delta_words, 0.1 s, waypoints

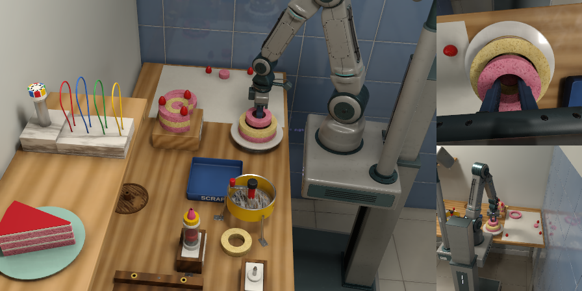R 185 1132 1457, 0 100 0, -7 0 -100, 26. Base. Camera 2095, 2 66 75, 100 -3 0

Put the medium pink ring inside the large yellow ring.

R down 11 near 1 cw 1 open 1 B500500500
